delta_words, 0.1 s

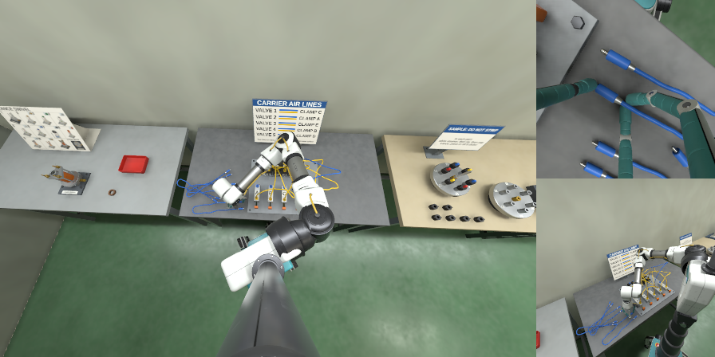R -208 1123 272, 4 100 0, -100 4 -6, 28, tips 0 -47 199, 6 4 200, -6 3 200. Base. Head -28 69. Camera 1138, 0 93 36, 100 0 0

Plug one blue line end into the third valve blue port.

R right 0 close 2t500503502i500500500m501500500 B500500500
